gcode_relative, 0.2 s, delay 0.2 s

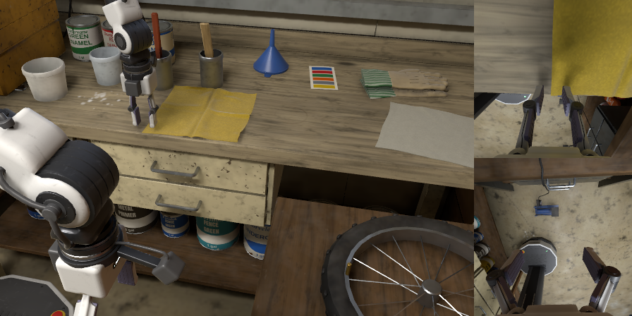R 680 -248 119, 0 0 -100, 0 -100 0, 96. L 474 350 29, 0 0 -100, 100 0 0, 32. Camera 910 -545 619, -17 79 -59, 98 21 0

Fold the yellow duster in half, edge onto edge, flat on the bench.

T1 G91 G1 X0.0 Y-0.1 Z0.0
T2 G91 G1 X1.1 Y-0.8 Z-2.8
